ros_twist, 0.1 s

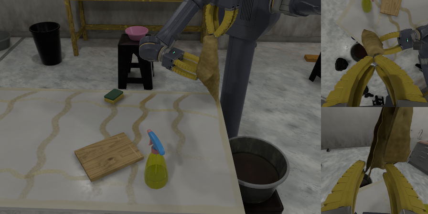R 598 110 345, -17 97 -18, 99 17 0, 51. L 600 160 509, 5 -9 -99, -5 -99 9, 0. Camera 1504 650 902, -63 -52 -57, -64 77 0

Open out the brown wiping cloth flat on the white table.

right_twist: {linear: {x: 0.015, y: -0.029, z: 0.000}, angular: {x: 0.00, y: 0.00, z: 0.00}}
right_gripper: {position: 0.050}
left_twist: {linear: {x: 0.000, y: 0.000, z: 0.000}, angular: {x: 0.00, y: 0.00, z: 0.00}}
left_gripper: {position: 0.000}
